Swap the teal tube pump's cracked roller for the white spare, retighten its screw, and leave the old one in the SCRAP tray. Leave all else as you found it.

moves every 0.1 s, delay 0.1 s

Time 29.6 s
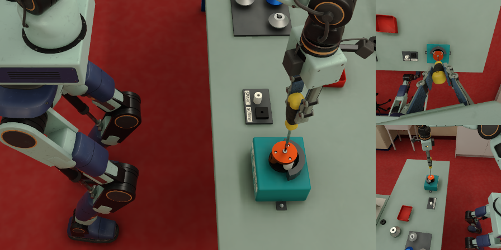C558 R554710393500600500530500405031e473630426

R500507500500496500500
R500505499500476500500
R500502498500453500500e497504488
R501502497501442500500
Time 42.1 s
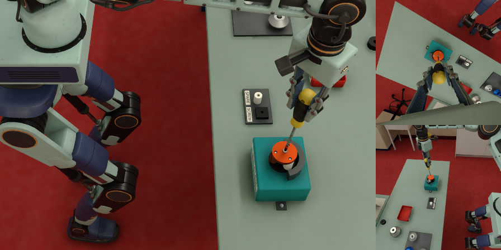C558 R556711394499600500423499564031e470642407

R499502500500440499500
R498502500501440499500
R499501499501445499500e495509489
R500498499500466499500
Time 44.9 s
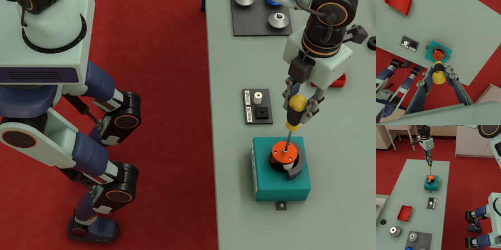C558 R554710393500600500558500418031e473631424

R500500500499511500500
R500500500499502500500
R500500500
hold
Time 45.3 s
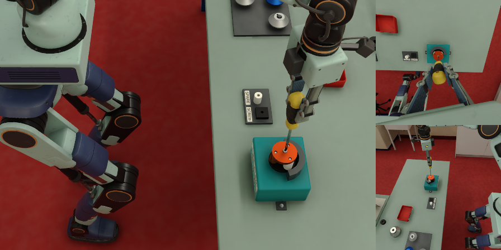C558 R554709393500600499530499405031e473630426

hold
R500500500501500500500
R500502500
R499505500
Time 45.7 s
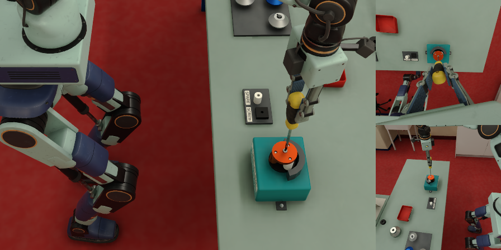C558 R554710393500600500530500405031e473630426

R499506499500487500500e497502494
R500503498500464500500e496503490
R501502497500448500500
R502502497500443500500
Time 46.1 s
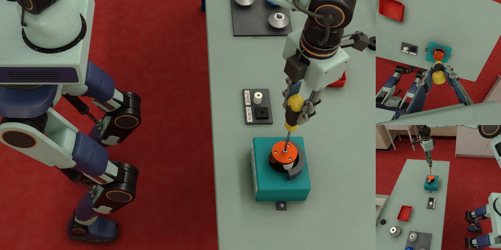C558 R554711393500600500562500421031e472631424

R502502497500443500500
R502502497501442500500e497507487
R503502498501441500500
R503502499500441500500
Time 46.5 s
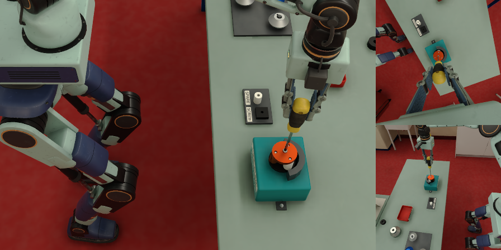C558 R555711392500600500600500506031e472634418

R503502500500441500500e498507489
R503502500501442500500
R502502500501443500500
R502502501501441499500
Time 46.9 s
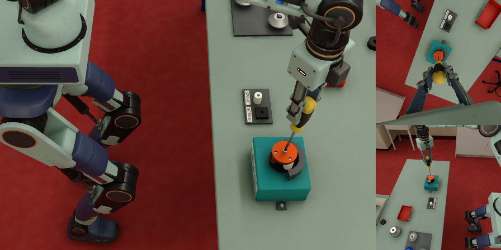C558 R556711392499600500559500581031e471637414

R502502501501442499500e497508489
R502502501501441500500
R501502502500441500500
R500501502500442499500e495505489
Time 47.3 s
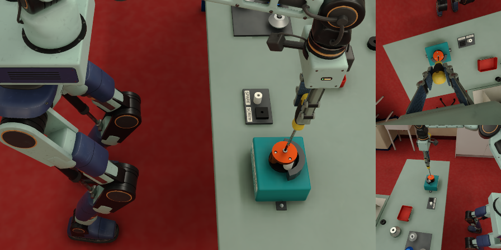C558 R557711393499600500487500599031e471639411

R500501502501441500500
R500501501501441500500
R499501501500443499500e494506489
R498501501500442499500
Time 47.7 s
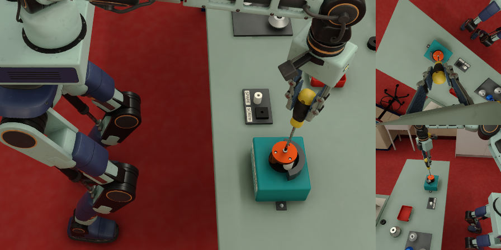C558 R556711394499600500410500544031e469643406

R498501500501442500500
R498501500501442500500
R498501500500442499500e495508489
R498501499500442499500
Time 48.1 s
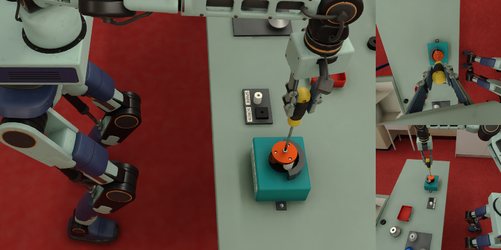C558 R555711395499600500405499469031e468645403

R499501499501456500500
R500501499501479500500
R500501500500495499500
hold
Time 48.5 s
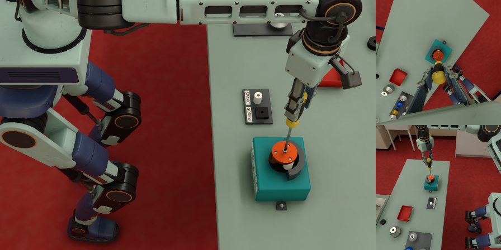C558 R554711394500600500433500426031e467647400

hold
R501493500500500500500
R500485501
R497480510500497500500
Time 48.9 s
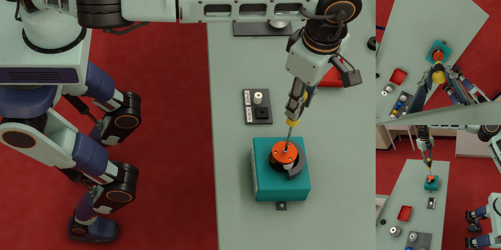C558 R555709394500600500433500426031e467647401

R494483521501494501500
R491495535502491503500e499495502
R488505546503488505500
R487510550504487505500
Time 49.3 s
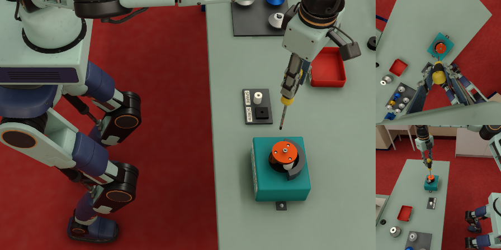C558 R551705409496600502443499418031e466643403

R487510552504486505500
R487510553503486505500
R488510553503487505500e511502507
R489510552503487505500e514505508
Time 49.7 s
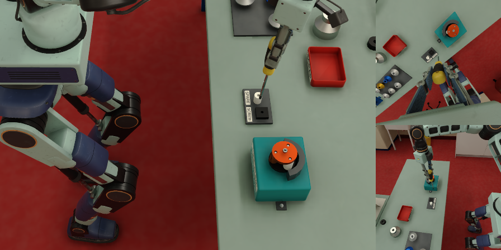C558 R546709429489599504459499409031e467642405

R489510553502487505500e517505511
R489510553502487505500
R489510553502487505500
R489510553502488505500
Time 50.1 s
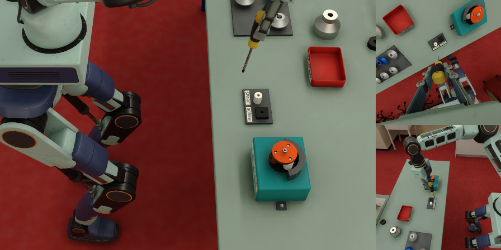C558 R541714452481598504478500402031e474644410

R490511552501488505500
R491516551501488505500e527512522
R493523545501490505500e528517521
R496535534501493505500e526522518
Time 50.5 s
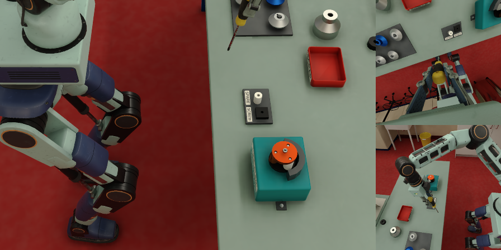C558 R537722477472596500498500400031e488649422

R500544521500496505500e523526513
R502542509501498504500
R504534502501499502500
R502524499
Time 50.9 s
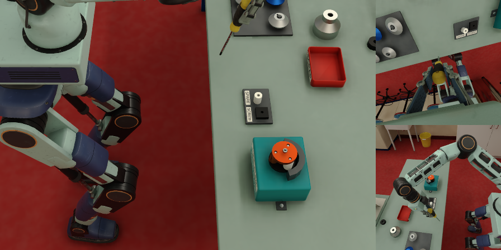C558 R537738483466594499502500400031e495657426

R502516500
R505510500500500498500
R512508500500500496500
R522515500500500492500
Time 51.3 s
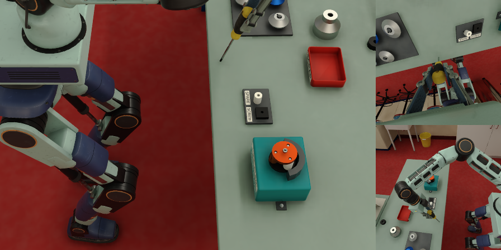C558 R540744483467595499503500400031e498661427

R530521500500500489500
R532527500500500487500e503510498
R531527500501500486500
R527530500501500486500
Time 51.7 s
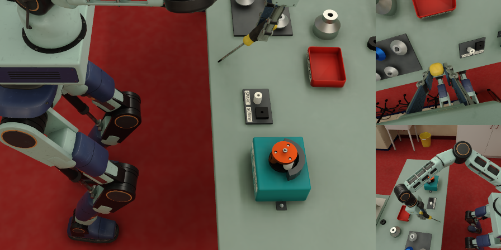C558 R553754483484599499502500400031e500665427

R524534500501500487500
R520536501501500489500
R516535501500500492500
R512531501e505517501
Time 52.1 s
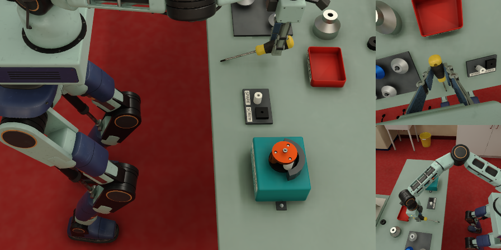C558 R561767483497600500502500400031e501669427

R508524500e505517501
R505517500
R502512500
R500507500
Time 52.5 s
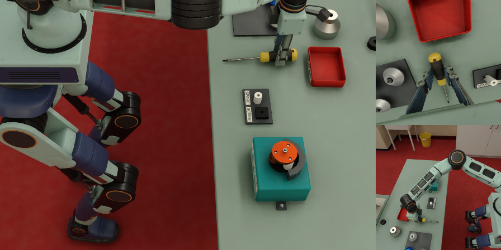C558 R564777483499600500503500400031e503676428

hold
hold
R500503500500500500515
hold
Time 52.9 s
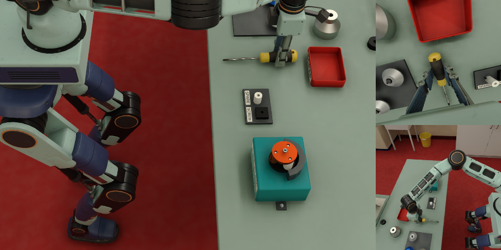C558 R564778483499600500502500400034e504676428

R500501500
hold
hold
hold
R500492500500500499504
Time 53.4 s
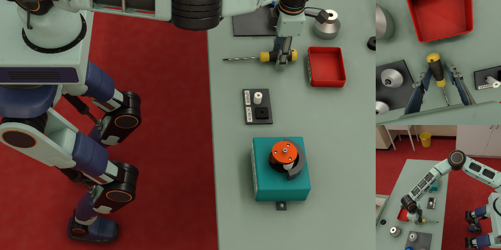C558 R564778483500600500502500400046e504676428

R500482500500501500500
R500469497500505500500
R500462493500513500470
R498467486500527500500e489479491
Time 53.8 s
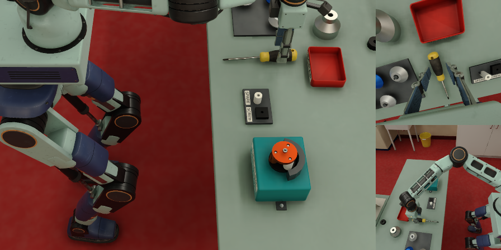C558 R564766482500600500493500400050e501668427

R498479480500541500500e489483490
R497489475500548500500e489484491
R497492474500552500500e488483492
R497494474500552500500e489484493
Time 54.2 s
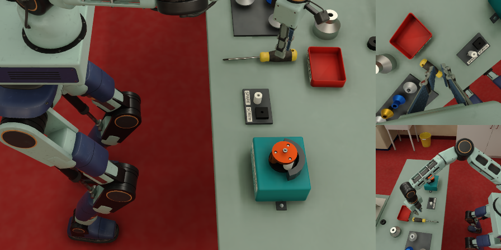C558 R563760473501600500439500421020e497662424

R497495474500552501500e490484495
R498494474500553500500e489484496
R498494474499553500500e489484497
R497494474499553500500e490485498
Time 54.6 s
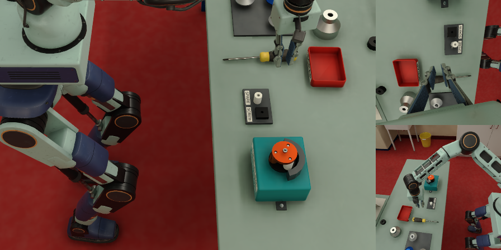C558 R562757460500600500400500499020e490653421

R497494474500553500500
R497494474500552500500
R497494473499552500500
R498494474499553500500e491487502
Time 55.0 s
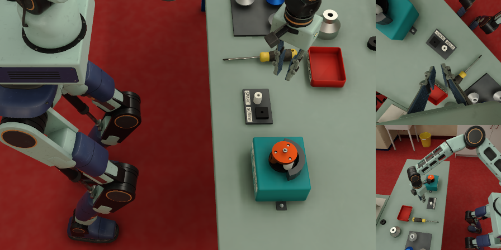C558 R561754449500600500429500570020e486646421

R497494474500553500500
R497494474500552500500
R497494474499553500500
R498494475499552500500e495491504
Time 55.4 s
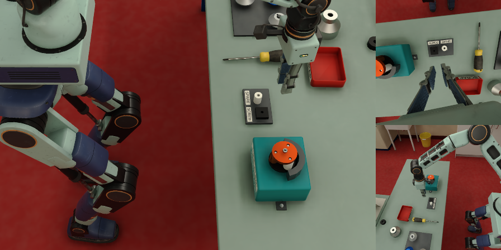C558 R559752439500600500492500600020e483642422

R498494475500552500500e495493502
R497494474500552500500e495493504
R497494474499553500500e496493505
R497494474499552500500
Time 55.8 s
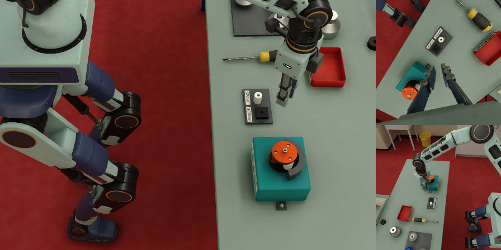C558 R558749426500600500573500569020e480638424

R498494474500552500500
R498494475500551500500
R497494474499552500500
R497494473499553500500e500498503
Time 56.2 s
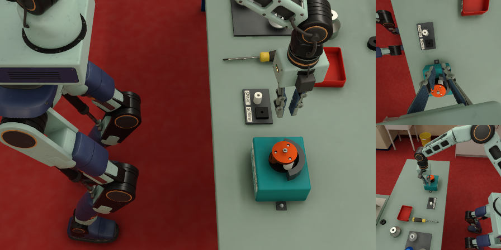C558 R557746414500600500600500497020e480636426

R497494474499552500500e501500501
R497494474499552500500e502500502
R498494475499552500500
R498494474499552500500
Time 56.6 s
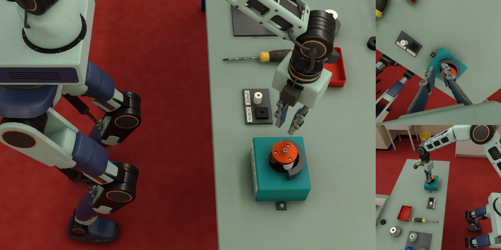C558 R556743403500600500568500426020e480636427

R497495475500551500500
R497498478500545500500
R498502483499535500500
R499509491499520500500
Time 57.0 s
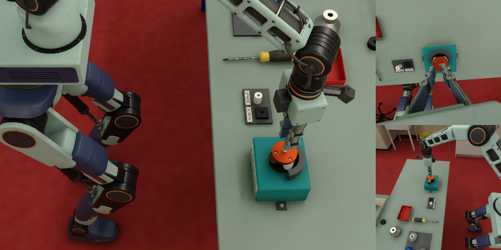C558 R555742394500600500508500400020e482637428

R500512496499508500500e503505496
R500509499
R500504500500500500500
hold
